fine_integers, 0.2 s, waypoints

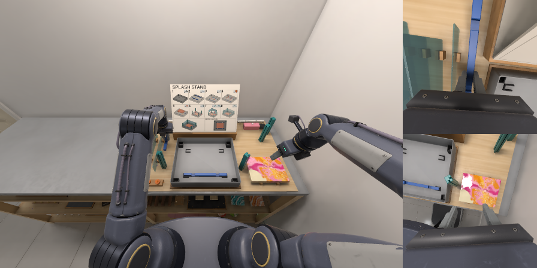R 368 -331 261, 25 7 -97, 26 -96 0, 60. L 623 225 75, 4 1 -100, 3 -100 -1, 15. Base. Head 0 47. Camera 53 -1 732, 68 0 -73, 0 -100 0
36803,-33079,26078,-30539,-4075,-3998,6032,62313,22543,7524,-31343,-544,-679,1498,0,0,0,-3,8200

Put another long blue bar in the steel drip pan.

36815,-33024,26089,-30541,-4075,-4003,6032,60073,22444,17049,-31344,-550,-705,0,-17,-2,1,-7,8192
